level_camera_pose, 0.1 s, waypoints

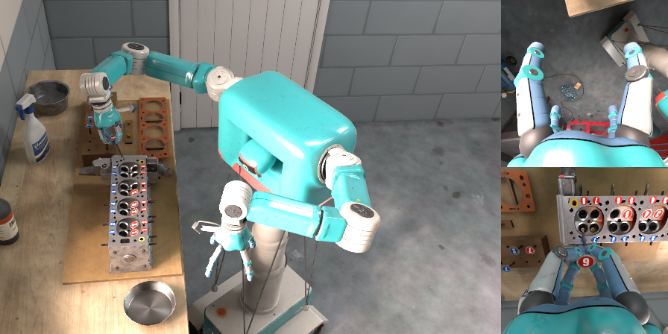R -348 1184 1377, 21 98 -3, -59 10 -80, 2, tips 0 -6 122, 6 0 123, 0 9 122, -7 0 122. L 37 1130 878, 0 100 0, -66 0 75, 126, tips 0 73 123, 73 0 123, 0 -73 123, -73 0 123. Base. Camera 1441, 5 68 73, 100 -8 0
R413796594521598497441510420002t500500500i500500500m500500500r500500500 L509782470500600500434500575126t500500500i500500500m500500500r500500500 B500500500

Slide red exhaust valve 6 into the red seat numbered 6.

R419797575525597497442513420000t500513491i477499482m500479486r522499485 B501500500
